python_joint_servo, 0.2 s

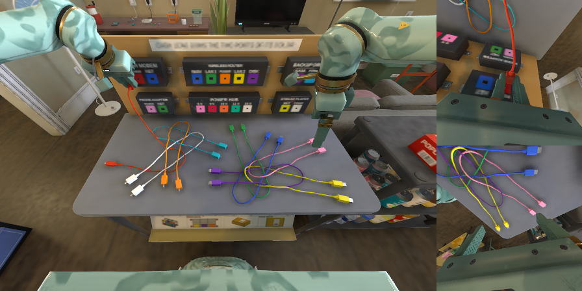R joints 126 46 -116 107 -113 112 -51, 457 -276 179, -8 -19 -98, 93 -35 -1, 110. L joints 116 49 -103 92 -123 80 -157, 630 293 215, 51 1 -86, -1 100 0, 16. Torso joints 310. Base. Head 0 51. Camera 153 0 479, 63 0 -78, 0 -100 0
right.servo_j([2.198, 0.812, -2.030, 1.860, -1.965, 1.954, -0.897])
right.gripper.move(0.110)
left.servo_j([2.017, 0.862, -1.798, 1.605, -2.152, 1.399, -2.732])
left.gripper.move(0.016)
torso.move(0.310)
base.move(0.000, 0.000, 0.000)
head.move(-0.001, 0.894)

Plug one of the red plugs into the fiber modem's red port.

right.servo_j([2.197, 0.811, -2.030, 1.858, -1.965, 1.953, -0.898])
left.servo_j([2.003, 0.833, -1.796, 1.559, -2.146, 1.386, -2.747])
left.gripper.move(0.000)
head.move(0.001, 0.893)
